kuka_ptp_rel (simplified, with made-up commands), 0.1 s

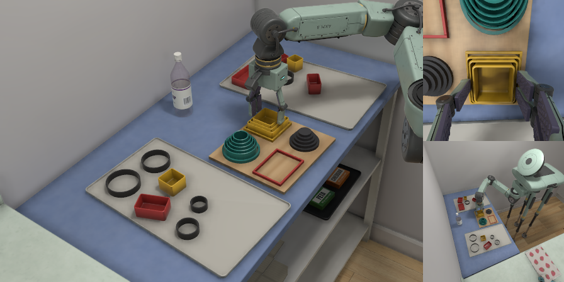R joints 65 102 -77 117 -73 96 -33, 642 -33 61, 0 0 -100, 100 -5 0, 67. Torso joints 548. Base. Camera 49 944 883, 49 -61 -62, -81 -59 -6

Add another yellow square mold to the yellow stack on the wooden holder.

PTP_REL {A1 -0.01, A2 0.35, A3 0.52, A4 -0.27, A5 0.52, A6 0.35, A7 -0.07}
